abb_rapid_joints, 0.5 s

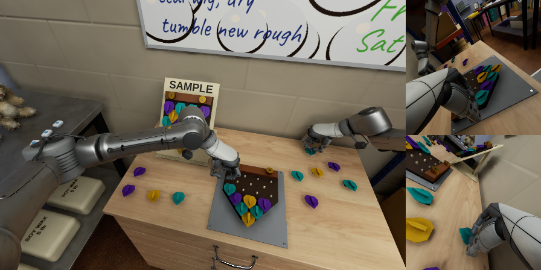R joints 69 56 -114 49 -1 46 73, 732 -385 22, 7 2 -100, 44 90 5, 0, tips 18 39 122, 21 58 123, 7 47 79, -11 44 70. L joints 55 35 -62 110 79 -63 -17, 524 -26 70, -7 1 -100, 8 100 1, 2, tips 18 -37 122, 19 -64 123, 7 -47 72, -11 -45 64. Torso joints 733. Base. Camera 139 5 636, 72 7 -69, 9 -100 0
T_ROB_R: MoveAbsJ [69.0,56.2,-113.6,49.4,-1.5,45.6,72.8], vmax, fine, tool0;
T_ROB_R: g_MoveTo 0.0;
T_ROB_R: Set_thumb [17.8,39.0,121.7];
T_ROB_R: Set_index [20.5,57.9,122.9];
T_ROB_R: Set_middle [7.0,46.7,79.4];
T_ROB_R: Set_ring [-10.7,43.6,70.5];
T_ROB_L: MoveAbsJ [54.8,35.4,-61.7,110.3,79.0,-62.8,-17.2], vmax, fine, tool0;
T_ROB_L: g_MoveTo 2.3;
T_ROB_L: Set_thumb [17.5,-37.3,121.9];
T_ROB_L: Set_index [18.6,-64.5,122.9];
T_ROB_L: Set_middle [7.2,-47.1,71.9];
T_ROB_L: Set_ring [-10.7,-44.7,64.1];
Set_torso [733.2];
Set_base [0.0,0.0,0.0];

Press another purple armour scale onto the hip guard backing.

T_ROB_R: MoveAbsJ [76.4,65.1,-115.0,68.4,-8.8,38.4,79.2], vmax, fine, tool0;
T_ROB_R: Set_thumb [18.9,53.9,115.9];
T_ROB_R: Set_index [21.8,44.9,115.9];
T_ROB_R: Set_middle [7.1,46.8,72.7];
T_ROB_R: Set_ring [-10.6,43.6,64.3];
T_ROB_L: MoveAbsJ [50.5,48.4,-55.6,111.4,91.5,-64.2,-33.0], vmax, fine, tool0;
T_ROB_L: g_MoveTo 4.9;
T_ROB_L: Set_thumb [17.5,-35.3,121.9];
T_ROB_L: Set_index [18.5,-66.2,123.2];
T_ROB_L: Set_middle [6.2,-46.8,78.4];
T_ROB_L: Set_ring [-10.7,-43.4,71.2];
Set_base [0.0,-0.1,0.0];
